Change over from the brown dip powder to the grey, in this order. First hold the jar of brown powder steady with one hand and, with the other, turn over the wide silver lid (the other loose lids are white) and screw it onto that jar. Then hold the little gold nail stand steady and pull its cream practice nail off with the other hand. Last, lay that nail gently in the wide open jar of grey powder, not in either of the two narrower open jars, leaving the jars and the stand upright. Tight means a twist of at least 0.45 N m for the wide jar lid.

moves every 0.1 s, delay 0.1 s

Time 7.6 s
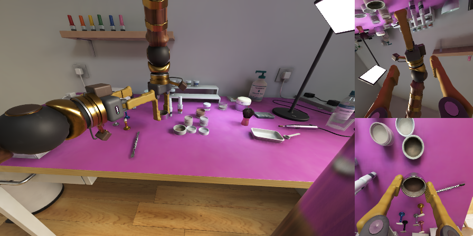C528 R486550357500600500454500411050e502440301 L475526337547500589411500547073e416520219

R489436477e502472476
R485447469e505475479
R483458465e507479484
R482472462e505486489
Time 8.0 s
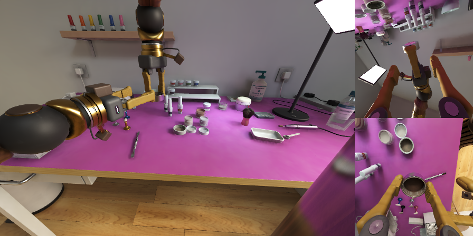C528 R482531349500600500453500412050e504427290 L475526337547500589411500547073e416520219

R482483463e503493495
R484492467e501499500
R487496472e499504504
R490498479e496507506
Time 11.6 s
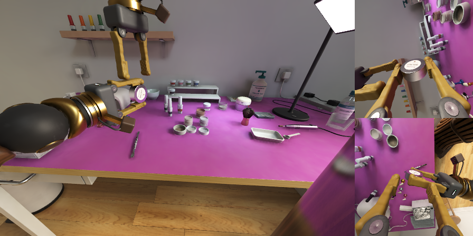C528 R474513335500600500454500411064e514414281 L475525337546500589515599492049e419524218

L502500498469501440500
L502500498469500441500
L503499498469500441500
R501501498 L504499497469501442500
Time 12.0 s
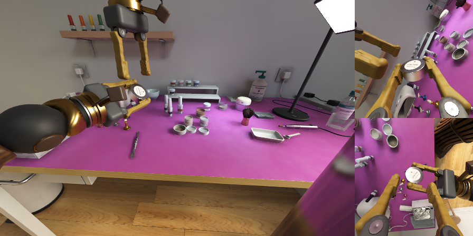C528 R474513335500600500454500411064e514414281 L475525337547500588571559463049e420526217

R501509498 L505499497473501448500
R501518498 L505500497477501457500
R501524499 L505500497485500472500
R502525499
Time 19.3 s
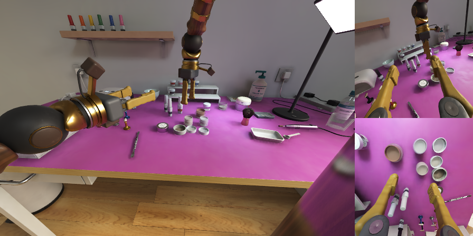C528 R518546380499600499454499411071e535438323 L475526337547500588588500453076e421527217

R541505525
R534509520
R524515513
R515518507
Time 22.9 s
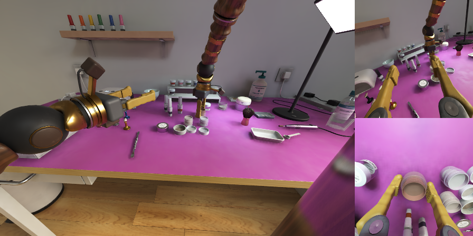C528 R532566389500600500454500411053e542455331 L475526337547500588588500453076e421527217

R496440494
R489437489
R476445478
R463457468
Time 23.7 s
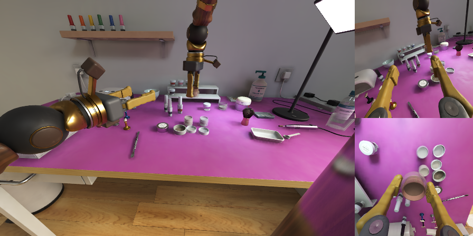C528 R517538377500600501454500411053e534431318 L475526337547499588588500453076e421527217

R447480455
R447480455
R448480456500501500500
R450482456
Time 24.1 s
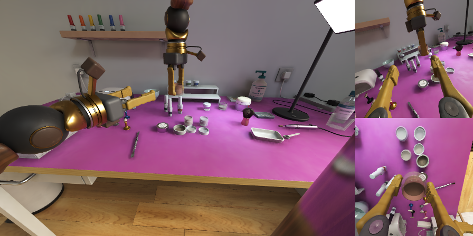C528 R499531363500600500454500411053e523425307 L475526337547499588588500453076e421527217

R456485457
R462489458
R470492460
R476495463
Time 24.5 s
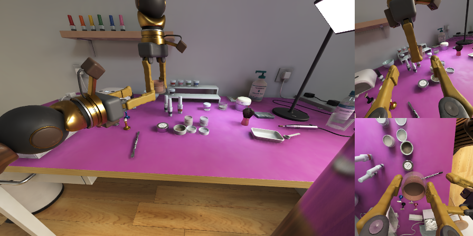C528 R482526347501600501453501412053e514420293 L475526337547499588588500453076e421527217

R482497468
R486499473e482510492
R490499479e484511496
R493499485e486512500
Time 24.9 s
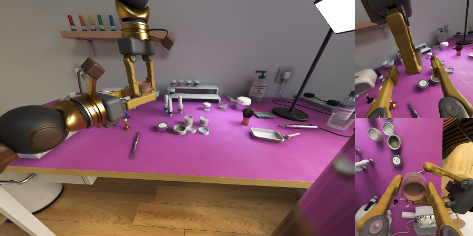C528 R475526338500600501453501412053e510419286 L475526337547499588588500453076e421527217

R497499490e489512505
Re491513508
hold
hold
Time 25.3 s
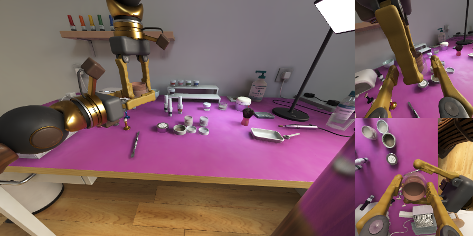C528 R474526335500600500453501412053e510419285 L475526337547500588588500453076e421527217

hold
L504499497500500499463
R501499499
hold
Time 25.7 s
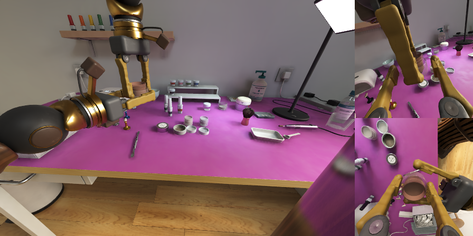C528 R474526335500600500453500412053e510419285 L475526337547499588588500453071e421528217

L505499497
hold
hold
R502499498500500500519
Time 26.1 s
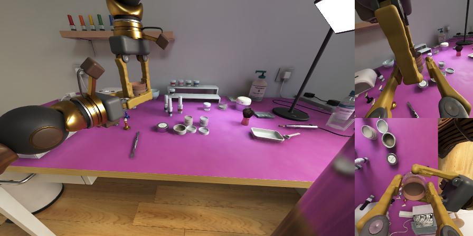C528 R474525335500600501453501412053e510419285 L475526337547499588588499453051e422528217

hold
hold
R501499499
R501497499
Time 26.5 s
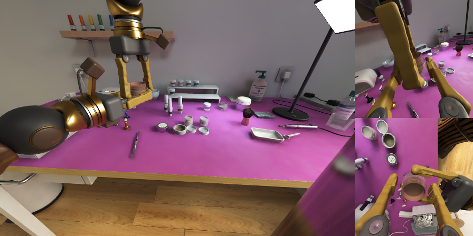C528 R474525335500600500453501412073e510419285 L475526337547499588588499453051e422528217

R501489499
R502480500
R506470508500498501500
R512466520500494501500
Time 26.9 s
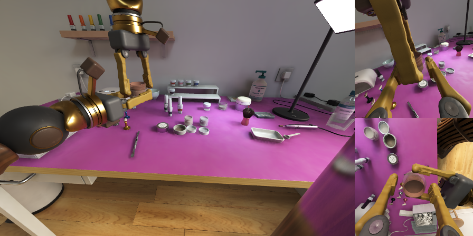C528 R474521335500600501453501411073e512417283 L475526337547499588588499453051e422528217

R521472535500485500500
R528484547500475500500
R531500553500469500500
R531515552500466500500
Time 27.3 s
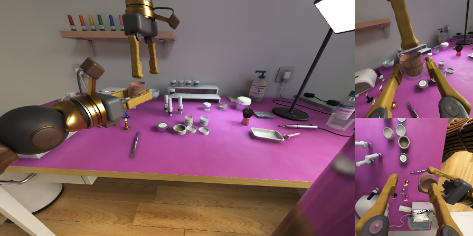C528 R480514347500600500470500405073e518415289 L475526337547499588588499453051e422528217

R523534538500465500500
R514550521500465500500
R506560506500465500500
R502562498501467500500e485548535
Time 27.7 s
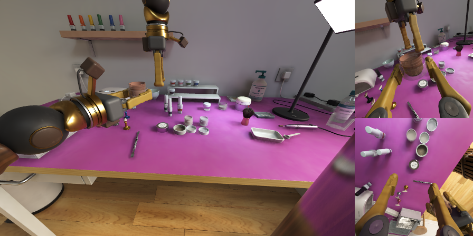C528 R487528359500600499514499401073e525424307 L475526337547499588588499453051e421528216

R501559495501470500500e484547529
R501553495501473501500e485546526
R500546496500478501500
R501540497500483501500
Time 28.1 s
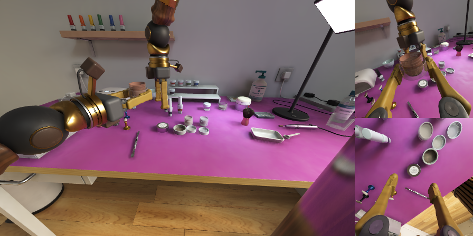C528 R487546358500600499545499411073e522435314 L475526337547499588588499453051e422528217

R501533498
R501527498
R501519498
R501513498
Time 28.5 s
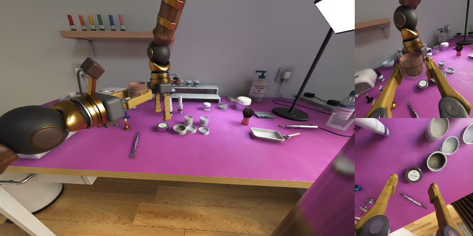C528 R487556358500600499552499415073e521440317 L475526337547499588588499453051e422528217

R501507498501500500500
hold
hold
hold
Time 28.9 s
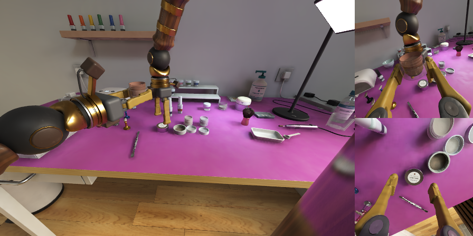C528 R487558358500600500552500415073e520443318 L475526337547499588588499453051e422528217

R502508499
R502518499
R502524499
R501525499
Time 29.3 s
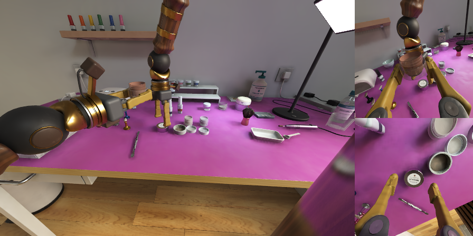C528 R487562358500600500552500415073e519445319 L475526337547499588588499453051e422528217

R501520498
R501514498
R501508498
R501503499501500500464
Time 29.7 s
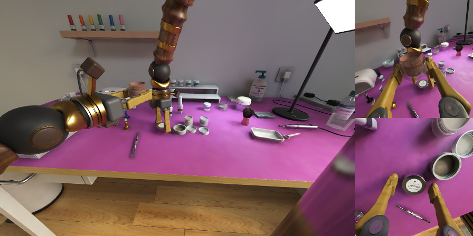C528 R487569358500600500552500415073e518451321 L475526337547499588588499453051e422528217

hold
hold
R502499498
hold
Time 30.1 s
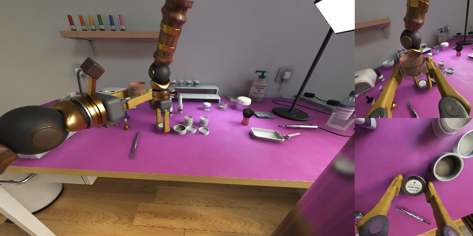C528 R487569358500600500552500415051e518451321 L475526337547499588588499453051e422528217

hold
R501497499
R501489499 L504499497500500501500
R501478499500499500500
R501465498500494500500 L505499497499500501500
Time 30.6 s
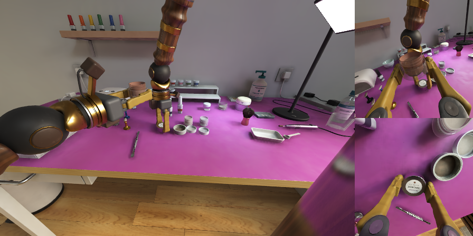C528 R487568358500600500552500415051e518449320 L475526337547499588588500453051e422528217

R502456498500487500500
R501451498500476500500 L505499497
R501449497500467499500
R499448495500461499500
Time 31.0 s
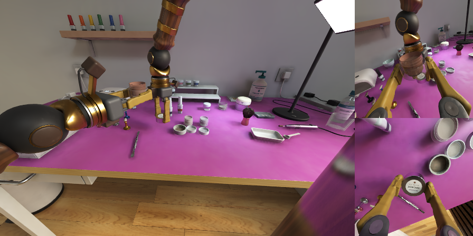C528 R487554358499600500566501425051e524438318 L475526337547500588588500453051e422528217

R498448493500458499500
R497449490500457500500
R496450488499457500500
R495450487499457500500
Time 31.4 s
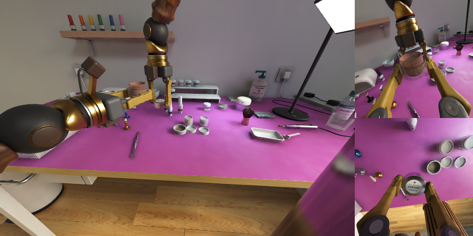C528 R486539356500600500590500457051e530431316 L475526337547500588588500453051e422528217

R494450486500457500500
R493450485500457500500e507494498
R492452482500457500500
R489458476500458500500
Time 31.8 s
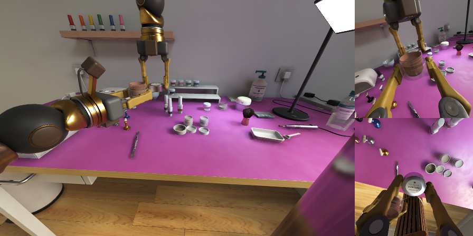C528 R483521352500600500599500511051e539422312 L475526337547500588588500453051e422528217

R487466471500459500500 L504499497500501500500
R485478467500462500500
R484488467500465500500
R486496470500471500500
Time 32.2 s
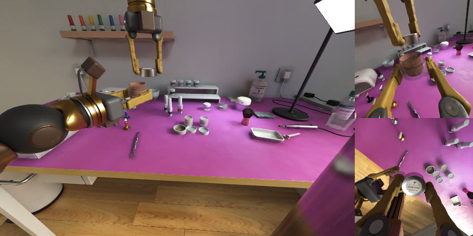C528 R479512344500600500587500549051e542419310 L475526337547500588588500453051e421527217

R488501474500478500500
R493504481500486500500
R496505488
R499504494
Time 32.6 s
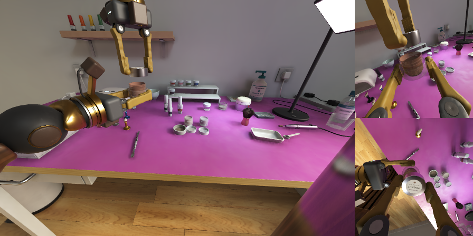C528 R474512335500600500569500573051e540419309 L475526337547500588588500453051e421527217

R500502497
hold
hold
R501499499499500500500 L505499497
R501501499497500499500
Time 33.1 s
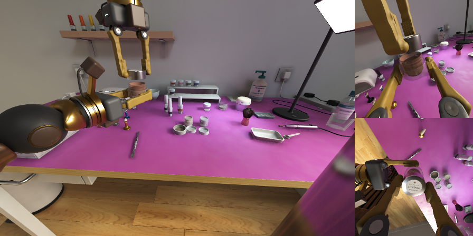C528 R474513334500600500568500573051e539419309 L475526337547500588588500453051e421527217

R501503500494500498500
R501505500492500498500
R501506501491500497500
R501506501492500497500
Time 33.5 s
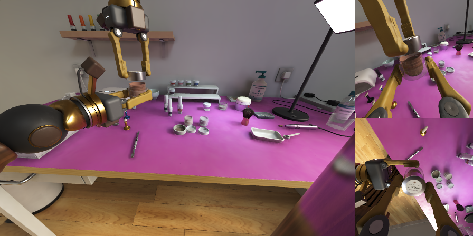C528 R474514335502600495568503573051e539422311 L475526337547500588588500453051e421527217

R501505500494500498500
R501505499
hold
R502502497
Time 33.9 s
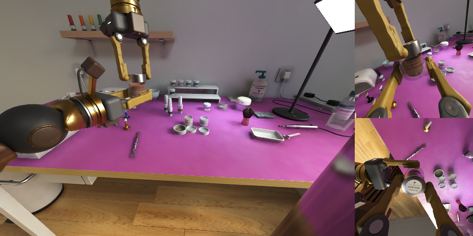C528 R474516335504599487568507573051e537426315 L475526337547500588588500453051e421527217

R502500495
R503500493
R503499493502500500500
R503500494504500501500
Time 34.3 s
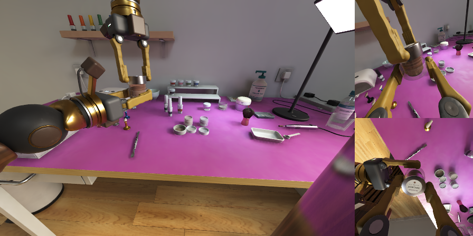C528 R474516335504599487568507573051e538425314 L475526337547500588588500453051e421527216

R503500495506500502500
R503501495508500503500
R502501496508500502500
R501502497507500502500
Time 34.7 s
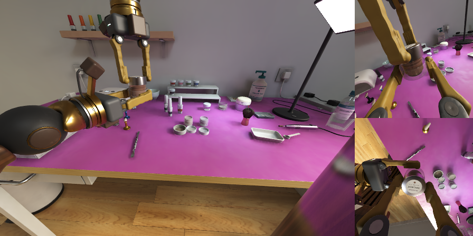C528 R474517334502600493568504573051e538423312 L475526336547500588588501453051e421527216

R501504499
R501506500502500501500
R501506500
hold
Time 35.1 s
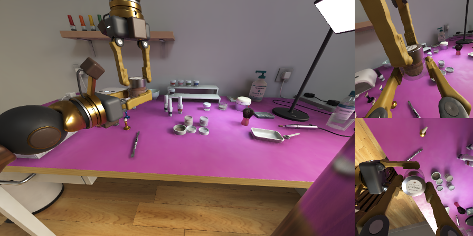C528 R474518334500600500568500574051e538421310 L475526337547500588588500453051e421527217

hold
R501500498
hold
hold
R501501498500508500500
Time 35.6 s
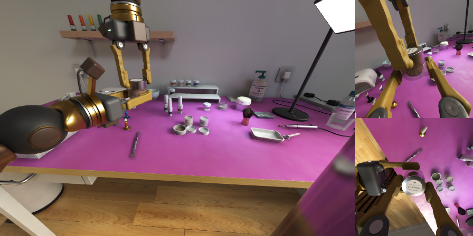C528 R474519334500600500568500574051e537421311 L475526337547500588588500453051e421527217

R501501498500517500500
R501501498500528500500
R501501498501537500500
R502501498500549499500
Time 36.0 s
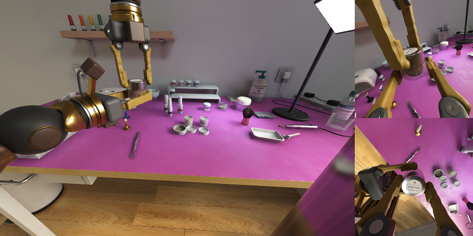C528 R474519334500600499584500554051e535420308 L475526337547500588588500453051e421527217

R502501498500560499500
R502501498500567499500
R501501498501570499500
R501501498501571499500
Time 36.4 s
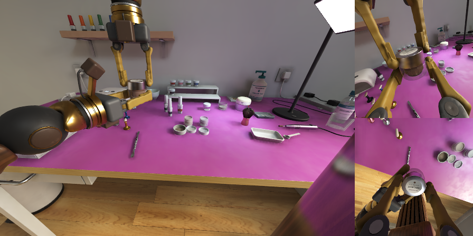C528 R474519334500600499599500487051e530417302 L475526337547500588588500453051e421527217

R501501498500572499500e462507483
R501502498500572499500
R501502498500572499500
R501502498500572499500
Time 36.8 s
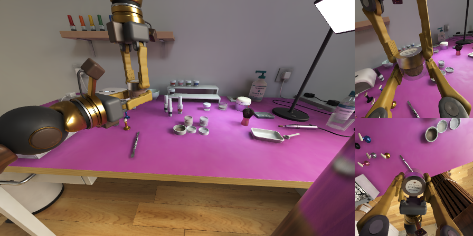C528 R474520335499600499560500420051e522415294 L475526337547500588588499453051e421527217

R501501498500572499500
R501501498500572499500
R501501498500572499500
R501501498499571499500
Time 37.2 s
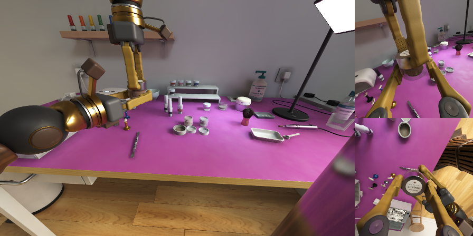C528 R474520335499600500494500400051e516415288 L475526337547500588588499453051e421527217

R501502498499571499500e475519498
R501502498499572499500e482518505
R501502498500572499500e488516510
R501501498500572500500e489515512
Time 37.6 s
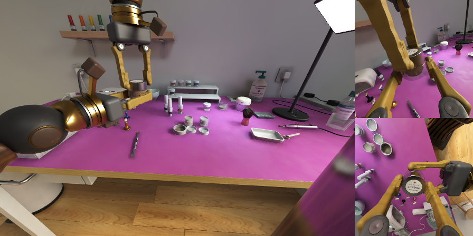C528 R474520335500600500418499443051e511417282 L475526337547501588588500453051e421527217

R501501498500572500500e490514513
R501501498499572500500e490514513
R501502498499572500500e490515513
R501502498499572500500e490515513
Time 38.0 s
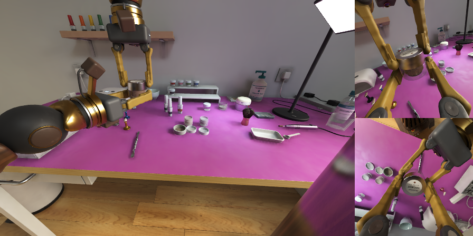C528 R474520335499600500400499509051e511416282 L475526337547500588588500453051e421527217

R501502498500570500500e490514513
R501501498500562500500e490514513
R501501498500552500500e491514514
R501502498500543500500e491514514
